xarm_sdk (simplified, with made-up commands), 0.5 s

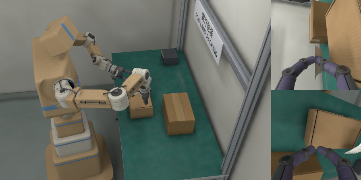R 479 -212 979, 11 33 -94, -2 94 33, 3, tips 0 -10 146, 0 10 147. L 482 0 962, 75 -62 -23, -25 5 -97, 0, tips 0 5 145, 0 -7 146. Base. Camera 62 -1480 2340, 20 69 -69, 96 -28 -1
right.set_servo_cartesian([478.5, -212.0, 978.5, 160.8, 6.4, 179.3])
right.set_gripper_position(21)
right.move_thumb(0.0, -10.0, 146.2)
right.move_index(0.0, 9.7, 146.8)
left.set_servo_cartesian([481.9, 0.3, 962.2, -103.2, -7.0, -128.3])
left.set_gripper_position(0)
left.move_thumb(0.0, 4.6, 145.3)
left.move_index(0.0, -7.3, 146.3)
base.move(0.0, 0.0, 0.0)

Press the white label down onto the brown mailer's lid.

right.set_servo_cartesian([480.5, -208.2, 976.3, 160.7, 6.4, 179.3])
right.set_gripper_position(24)
right.move_thumb(0.0, -10.2, 146.2)
right.move_index(0.0, 10.1, 147.0)
left.set_servo_cartesian([456.8, -64.2, 958.1, -103.5, -7.4, -127.9])
left.move_thumb(0.0, -3.7, 141.2)
left.move_index(0.0, 6.7, 139.2)
base.move(0.2, 0.0, 0.0)
